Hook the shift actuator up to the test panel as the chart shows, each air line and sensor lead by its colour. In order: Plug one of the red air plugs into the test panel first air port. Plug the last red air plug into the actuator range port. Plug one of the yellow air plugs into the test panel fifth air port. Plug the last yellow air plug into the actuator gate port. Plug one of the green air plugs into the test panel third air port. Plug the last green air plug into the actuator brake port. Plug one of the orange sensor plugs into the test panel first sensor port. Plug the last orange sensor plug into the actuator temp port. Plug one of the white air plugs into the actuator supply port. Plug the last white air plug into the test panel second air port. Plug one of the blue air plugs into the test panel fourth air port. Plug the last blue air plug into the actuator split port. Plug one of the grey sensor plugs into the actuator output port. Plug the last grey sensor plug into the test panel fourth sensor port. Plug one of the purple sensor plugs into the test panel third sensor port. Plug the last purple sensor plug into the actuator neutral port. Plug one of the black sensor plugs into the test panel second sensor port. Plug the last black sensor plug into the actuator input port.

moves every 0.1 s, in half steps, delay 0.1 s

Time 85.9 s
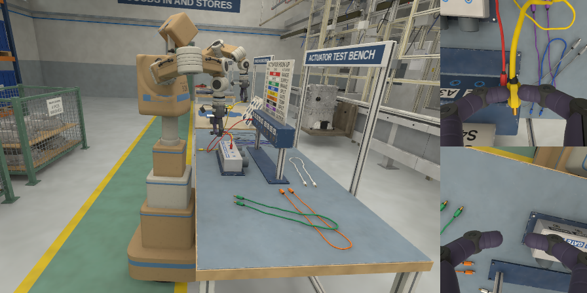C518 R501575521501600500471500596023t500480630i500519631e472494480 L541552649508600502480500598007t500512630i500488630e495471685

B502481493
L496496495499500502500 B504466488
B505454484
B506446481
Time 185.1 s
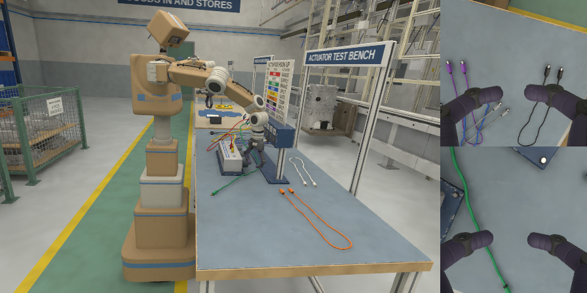C518 R548612522500600500558500419034t500471631i500521631e497512522 L481575708500600500462500592022t500519630i500481631e446495745

Rt500505500
R496496500502502499500t500504499i500498499
R486496492500526500500t500501500i500500499
R470496482499560503500i500498499
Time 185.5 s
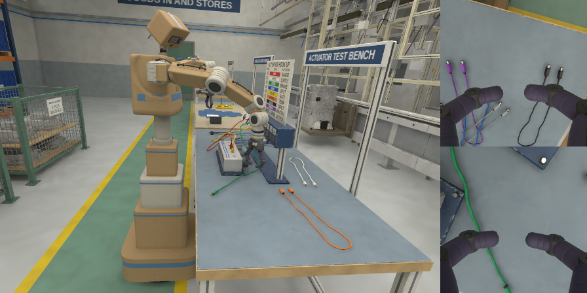C518 R547611522500600501556501417027t500477630i500520631e497512520 L481575708500600500462500592022t500519630i500481631e446495745

R460498474499582503500t500500501i500501500
R461498476498588501500t500501500i500499500
R466498479498586501500t500502500i500501501
R470498482496588501500
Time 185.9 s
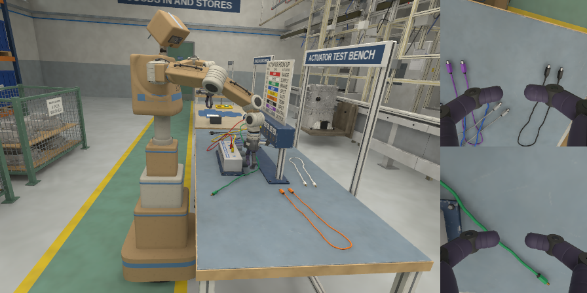C518 R541611518499600500509500400026t500477630i500520630e494512513 L481575708500600500462500592022t500519630i500481631e446495745

R470496483496588501500
R471496485498586501500
R471498485498588501500
R474498486496586501500
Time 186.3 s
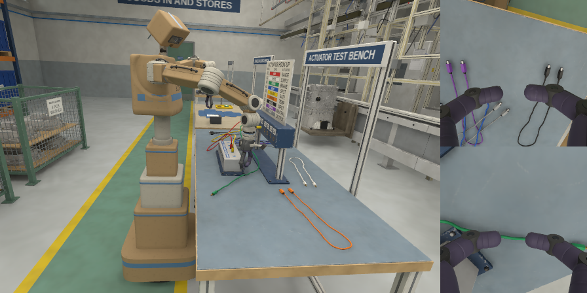C518 R535611514498600499440498420025t500479630i500520631e489514504 L481575708500600500462500592022t500519630i500481631e446495745

R475498486496586500500
R475498486496586500500
R475496486496588500500
R476496488496586500500
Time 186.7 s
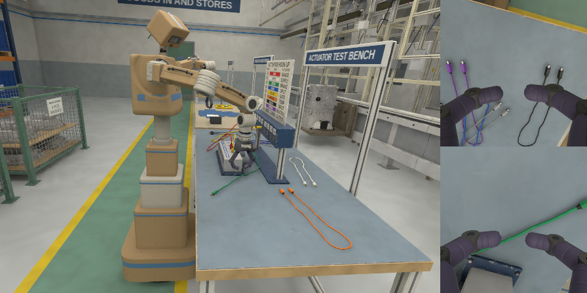C518 R531612511497600497407497464025t500479630i500520631e487515500 L481575708500600500462500592022t500519630i500481631e446495745

R476498488495588498500
R478498487495588498500
R478498487495590498500
R478498487497588497500
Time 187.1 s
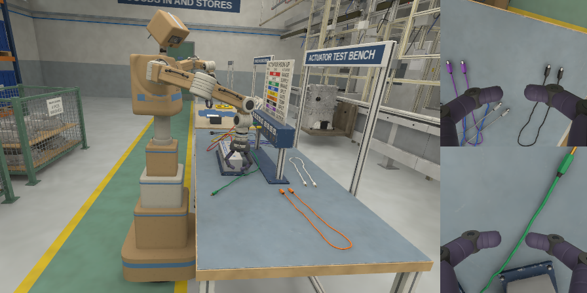C518 R526611508496600496406498535025t500479630i500520631e483518495 L481575708500600500462500592022t500519630i500481631e446495745

R476498488495588498500
R476496488495588498500e489502489
R477496489495588498500e490496491
R478496487494588496500e492492490
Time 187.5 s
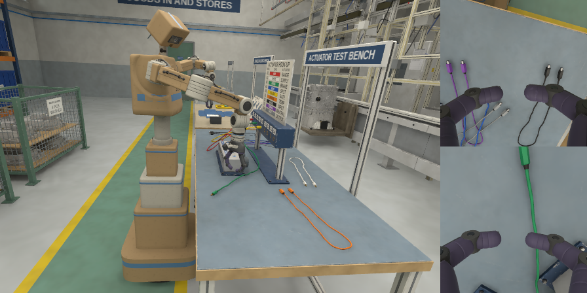C518 R521611505495600495446502584025t500479630i500520631e479519491 L481575708500600500462500592022t500519630i500481631e446494745

R478498487494586496500e492494490
R476498488494588496500
R476496488494590496500
R476498488494588496500e490496491
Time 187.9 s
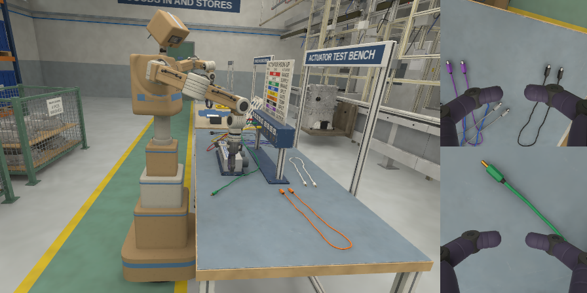C518 R517611502495600493508507599025t500479630i500520631e476519488 L481575708500600500462500592022t500519630i500481631e446495745

R478498487494586496500e493494492
R478496487493586494500
R475498486492588495500
R475498486493586494500e490496491
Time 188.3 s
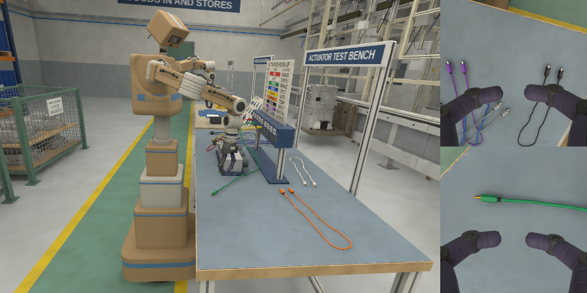C518 R512611499494600492566510575025t500479630i500520631e473518485 L481575708500600500462500592022t500519630i500481631e446495745

R473500485493588494500e488496490
R473502485493588494500e488500490
R473506485492588495500
R473508485491588493500
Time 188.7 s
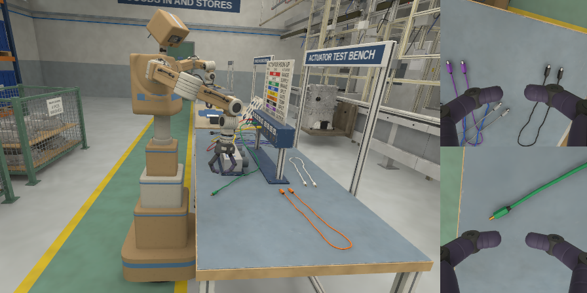C518 R507612496493599491598509520025t500479630i500520631e470518483 L481575708500600500462500592022t500519630i500481631e446494745

R474516486491588493500
R479526489493584492500
R486538492493572492500
R492550496493556494500
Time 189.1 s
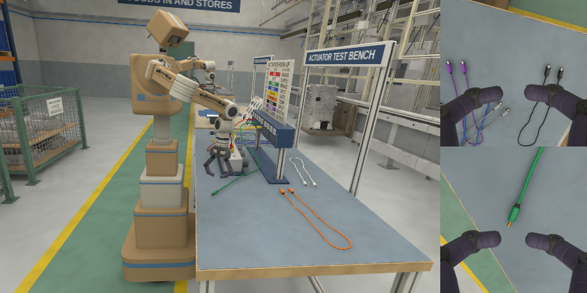C518 R503616493492599490593504465025t500479630i500520631e467520482 L481575708500600500462500592022t500519630i500481631e446494745

R496538500497532497500
R496516501499514498500
hold
R498496501
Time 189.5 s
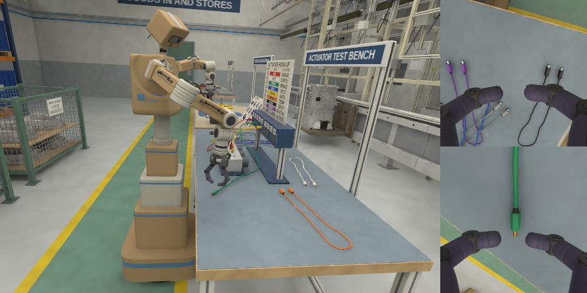C518 R502624493491599490580501440025t500479630i500520631e468524483 L482575708500600500462500592022t500519630i500481631e446494745

Rt500502500i500498500
R500512500500498500500t500501499i500497499
R499532498498496501500t500501500i500498500
R499540498497494499500t500501500i500498499
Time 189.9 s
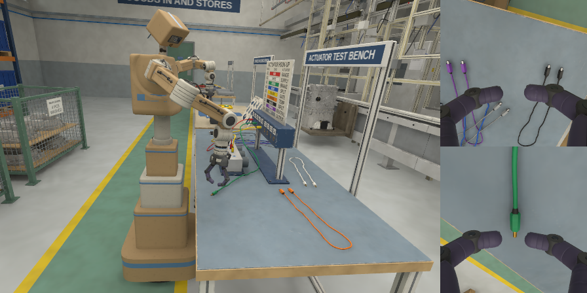C518 R502625493491599490580501440023t500480630i500519631e468525483 L481575708500600500462500592022t500519630i500481631e446494745

R497540499i500499500
R498532501i500498499
R498526501t500501500i500500501
R498516501t500501500
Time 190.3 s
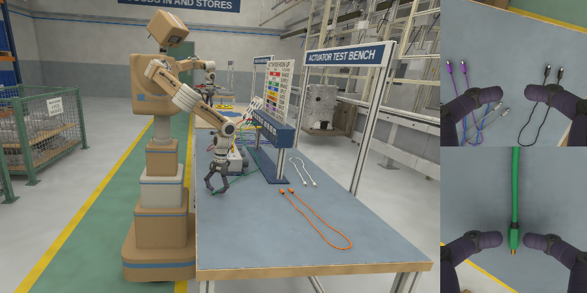C518 R502634492492599488582500442020t500481630i500517630e470530486 L481575708500600500462500592022t500519630i500481631e446494745

Ri500501500
Ri500501501
Rt500500501
Rt500501501i500499501
Rt500504501i500496501
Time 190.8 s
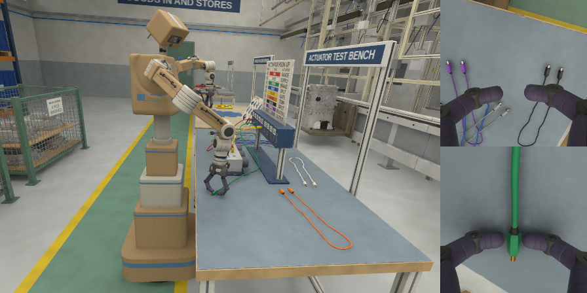C518 R502636492492599488582500442019t500482629i500517630e470531487 L481575708500600500462500592022t500519630i500481631e446494745

hold
Rt500503501i500496501
Rt500498501i500500501
Rt500502498i500494497
Rt500506497i500489494
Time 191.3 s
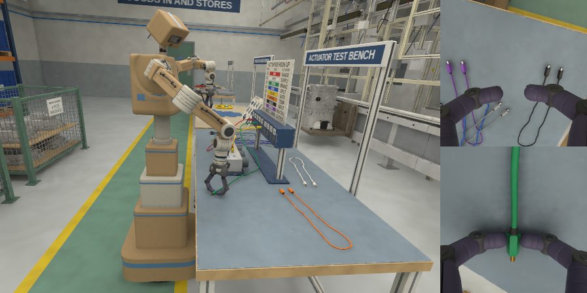C518 R503636492492599488582500442012t500485629i500514629e470531487 L481575708500600500462500592022t500519630i500481631e446494745

Rt500508495i500486492
Rt500508497i500488494
Rt500509497i500487494
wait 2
Rt500508496i500486493
hold
R497474499t500510494i500482490
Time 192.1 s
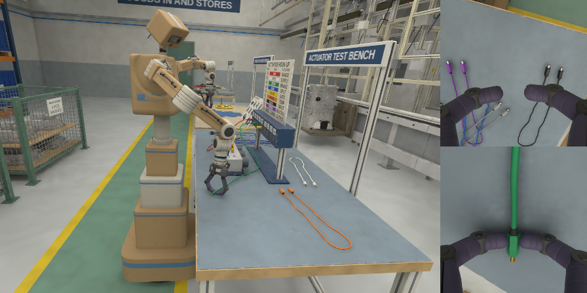C518 R503636492492599488582500442009t500487628i500512629e470531487 L481575708500600500462500592022t500519630i500481631e446494745

R500438500502500499500t500511494
R509408507509500490500t500512493i500482489
R522394518521504477500
R531398531530508465500
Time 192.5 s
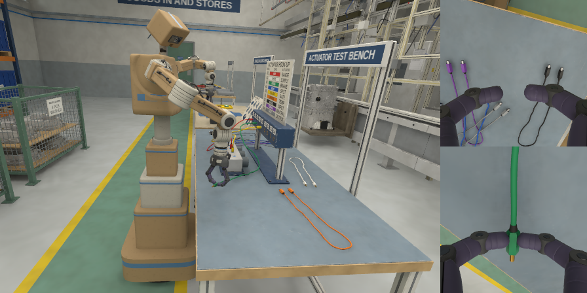C518 R504622494498600493582498442007t500488629i500511630e466525482 L482575708500600500462500592022t500519630i500481631e446494745

R536408544536510459500
R540418555540510453500
R540424566542510452500
R538428573542510452500
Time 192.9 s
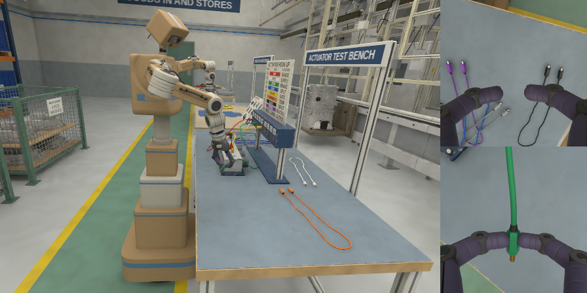C518 R514602506532593519574488434007t500488629i500511630e447514471 L481575708500600500462500592022t500519630i500481631e446494745

R540428577544510452500
R540428583544510453500
R539430588543510456500
R538434590540508459500
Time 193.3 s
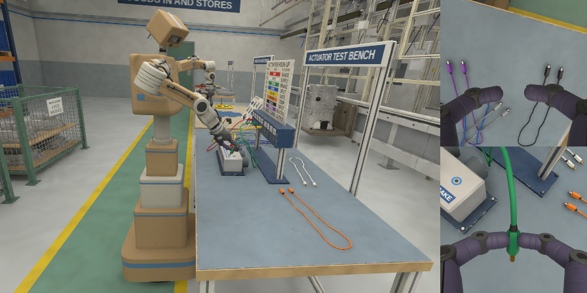C518 R523589521558572538566486426007t500488629i500511630e440511470 L481575708500600500462500592022t500519630i500481631e446494745

R537438593539508462500
R531454599536506465500
R522478605533506468500e560562524
R502522591534506470500
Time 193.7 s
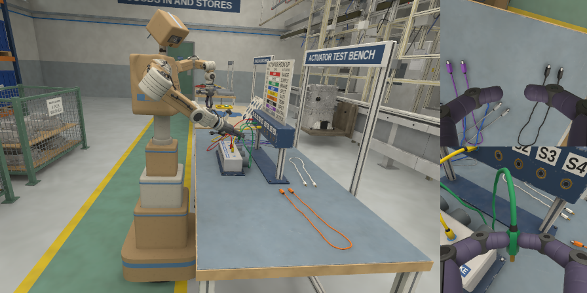C518 R531578544576541551558492419007t500488629i500511630e447520472 L481575708500600500462500592022t500519630i500481631e446494745

R479568568534506470500
R467592549530508472500
R471588543525508476500
R482574539517506483500
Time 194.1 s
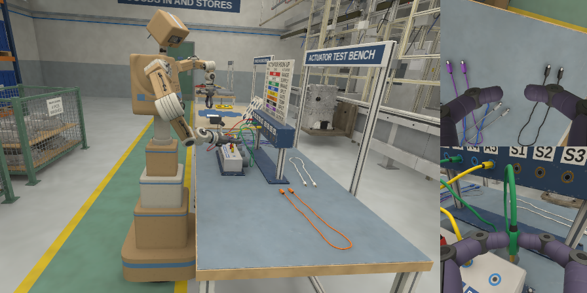C518 R528592555583518553554498416007t500488629i500511630e454538480 L481575708500600500462500592022t500519630i500481631e446494745

R494560530510506488500
R500536517t500510494i500483490
R498516507t500512493i500482488
hold
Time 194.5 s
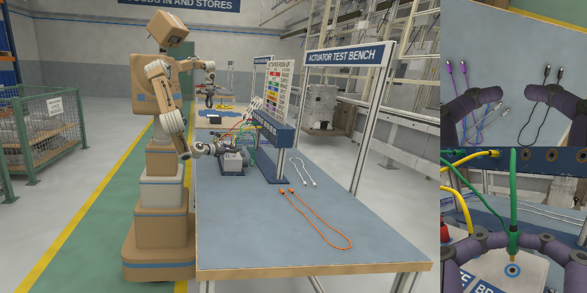C518 R528602560585508552552500415007t500488629i500511630e454555492 L481575708500600500462500592022t500519630i500481631e446494745

Rt500508495i500487492
Rt500505497i500492496
hold
hold
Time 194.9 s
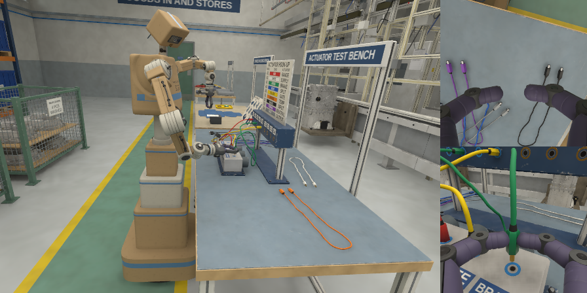C518 R528602560585508551552500414007t500487630i500511630e454555492 L481575708500600500462500592022t500519630i500481631e446494745

R500498500
hold
hold
R496504495506500493500
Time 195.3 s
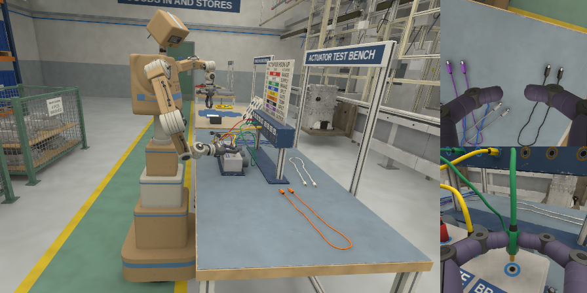C518 R528603560585508551552500414008t500487630i500511630e454555492 L481575708500600500462500592022t500519630i500481631e446494745

R490510491509500490500
R491508493
R495504498503500497500
hold
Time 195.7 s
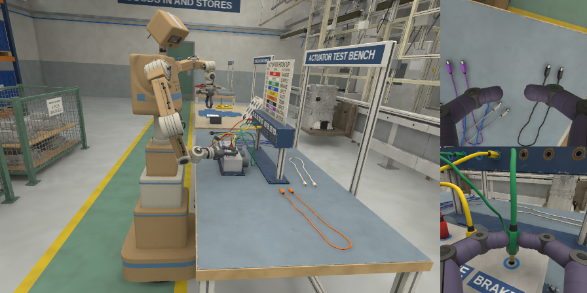C518 R527604559585502552552501414008t500487630i500511630e452559495 L481575708500600500462500592022t500519630i500481631e446494745

R498502501
R498504501
R497506499
R497504499
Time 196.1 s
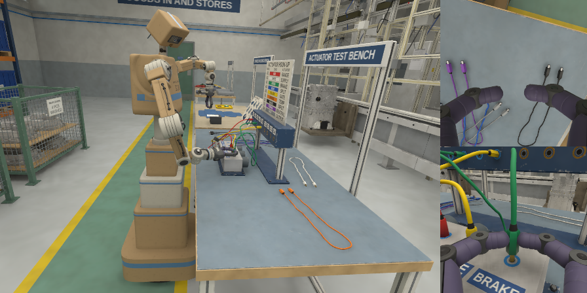C518 R527606559585501552552501415008t500487629i500511630e452560496 L481575708500600500462500592022t500519630i500481631e446494745

Ri500490494
Rt500507496i500488493
Rt500508495i500486492
Rt500510494i500485490
Rt500512492i500481487
R498506501t500514491i500479485
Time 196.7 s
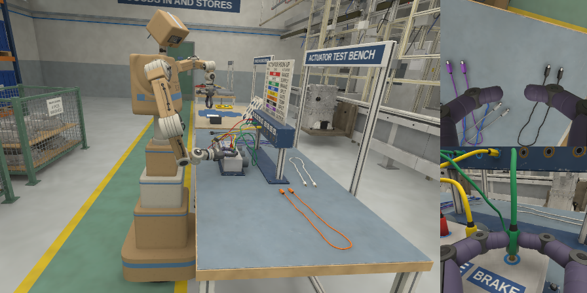C518 R527606559586501552552501414008t500488629i500511630e452560496 L481575708500600500462500592022t500519630i500481631e446494745

R497510499t500515491i500478485
R497514499
R497514499i500477484
R497516499
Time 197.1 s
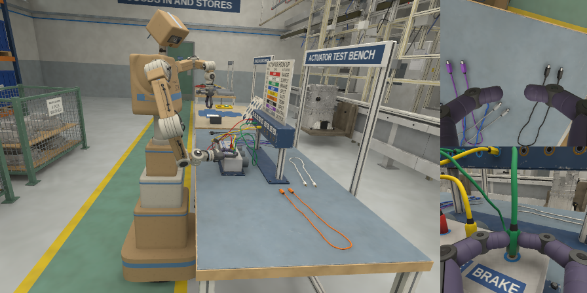C518 R527607559586501552552501414007t500488630i500511630e452561498 L481575708500600500462500592022t500519630i500481631e446494745

R497520499
hold
hold
hold
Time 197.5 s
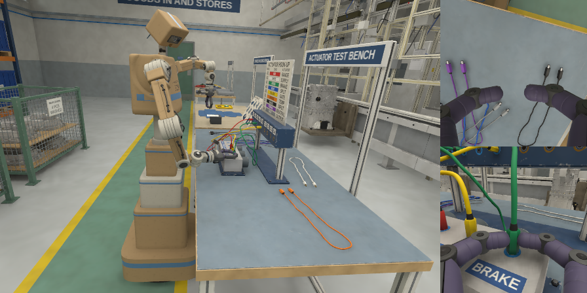C518 R527608559586501552552501414007t500488630i500511630e451563499 L481575708500600499462500592022t500519630i500481631e446494745

R500502500
R500494500e509492496
hold
R500494500
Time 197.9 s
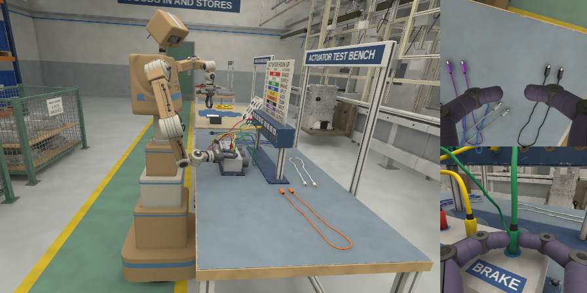C518 R527608559585502552552501415007t500488630i500511630e452562498 L482575708500600500462500592022t500519630i500481631e446494745

hold
hold
Rt500511493i500482489
Rt500504498i500493497
Rt500499500i500501500
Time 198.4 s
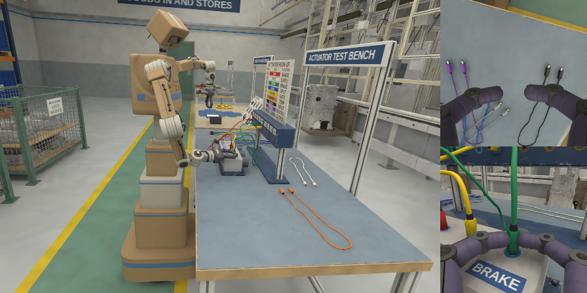C518 R527608559585502552552501415007t500488630i500511630e452562498 L481575708500600500462500592022t500519630i500481631e446494745

R500494500t500497500i500503500
Rt500495500i500505500
Rt500493500i500508500
Rt500493500i500506500
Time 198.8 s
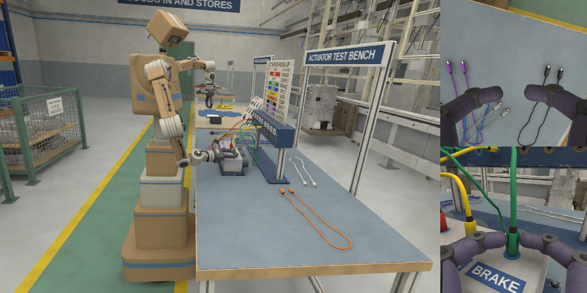C518 R527608559586501552552501414014t500484630i500515630e452561498 L481575708500600500462500592022t500519630i500481631e446494745

Rt500497500i500503500
hold
Rt500501500
Rt500501500
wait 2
R464494479
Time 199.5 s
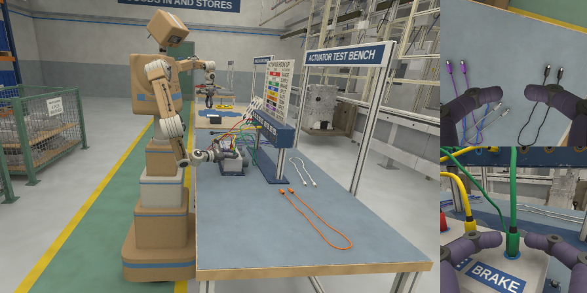C518 R527608559585502552552501414023t500480630i500519630e452561498 L481575708500600500462500592022t500519630i500481631e446494745

R433484459496500500500
R430450450482492496500e467438425
R444420448465484492500
R464410443445478484500
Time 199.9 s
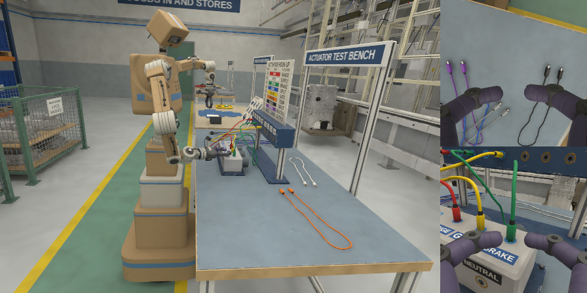C518 R514599549583507555556489418022t500480630i500519630e446548484 L481575708500600500462500592022t500519630i500481631e446494745

R484422440430472479500
R498440443425468477500
R506456447424466473500
R509472450425464471500
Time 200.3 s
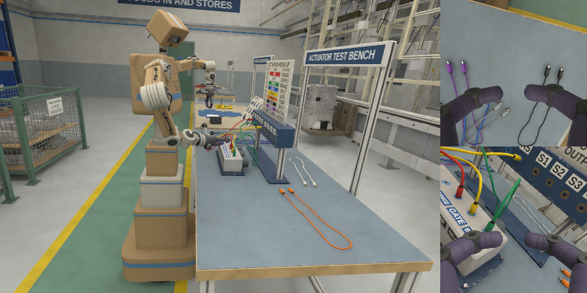C518 R512588539575524562564448443022t500480630i500519630e443527473 L482575708500600500462500592022t500519630i500481631e446494745

R510482452425462471500
R511490455427460472500
R512494457430458473500
R510498460432454472500
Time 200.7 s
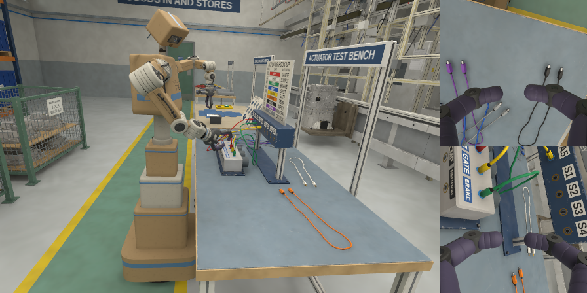C518 R515585528563546563555416506022t500480630i500519630e435510469 L481575708500600500462500592022t500519630i500481631e446494745

R510504464436452473500
R511508466437448475500
R513508467439446474500
R514512469440442476500
